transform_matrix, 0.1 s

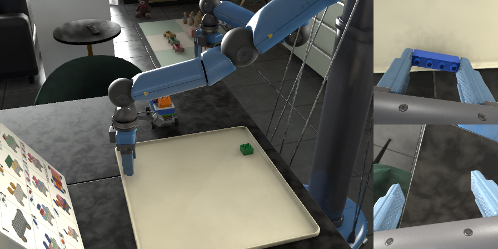R 283 -328 859, 1 -1 -100, -50 87 -1, 94. L 660 140 797, 0 0 -100, 23 97 0, 62. Base. Camera 747 1131 1542, -21 -82 -53, -97 26 -1
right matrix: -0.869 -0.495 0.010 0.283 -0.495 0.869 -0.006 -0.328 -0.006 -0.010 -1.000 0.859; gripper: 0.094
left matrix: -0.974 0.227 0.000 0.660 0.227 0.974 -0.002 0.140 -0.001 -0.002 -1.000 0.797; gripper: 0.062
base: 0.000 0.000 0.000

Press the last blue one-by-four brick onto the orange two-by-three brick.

right matrix: -0.858 -0.514 0.023 0.294 -0.514 0.858 0.000 -0.320 -0.020 -0.012 -1.000 0.861
left matrix: -0.968 0.252 0.000 0.657 0.252 0.968 -0.002 0.134 -0.001 -0.002 -1.000 0.807; gripper: 0.052
